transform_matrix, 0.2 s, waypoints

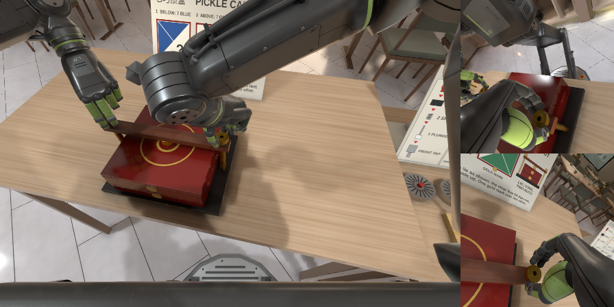R 384 19 160, 0 0 -100, 82 -57 1, 29, tips 14 23 125, 24 65 125, 7 69 126, -10 43 56, -22 42 51. L 439 295 159, -1 1 -100, 81 59 -1, 28, tips 14 -24 124, 24 -68 126, 5 -67 126, -10 -43 56, -22 -42 51. Base. Head 0 55. Camera 95 3 504, 57 0 -82, 0 -100 0
right matrix: 0.566 0.824 0.005 0.384 0.824 -0.566 -0.003 0.019 0.000 0.005 -1.000 0.160; gripper: 0.029; thumb: 0.014 0.023 0.125; index: 0.024 0.065 0.125; middle: 0.007 0.069 0.126; ring: -0.010 0.043 0.056; little: -0.022 0.042 0.051
left matrix: -0.591 0.807 -0.015 0.439 0.807 0.591 0.007 0.295 0.014 -0.008 -1.000 0.159; gripper: 0.028; thumb: 0.014 -0.024 0.124; index: 0.024 -0.068 0.126; middle: 0.005 -0.067 0.126; ring: -0.010 -0.043 0.056; little: -0.022 -0.042 0.051
base: 0.000 0.000 0.000
head: 0.000 0.961

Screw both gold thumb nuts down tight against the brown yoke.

right matrix: 0.267 0.964 -0.003 0.383 0.964 -0.267 -0.012 0.018 -0.012 0.000 -1.000 0.160; gripper: 0.036; thumb: 0.014 0.020 0.124; index: 0.024 0.071 0.125; middle: 0.007 0.072 0.126; ring: -0.010 0.041 0.062; little: -0.022 0.040 0.056
left matrix: -0.816 0.578 -0.017 0.439 0.578 0.816 0.001 0.295 0.015 -0.009 -1.000 0.159; gripper: 0.036; thumb: 0.015 -0.021 0.124; index: 0.024 -0.072 0.126; middle: 0.006 -0.072 0.126; ring: -0.010 -0.041 0.062; little: -0.021 -0.040 0.056
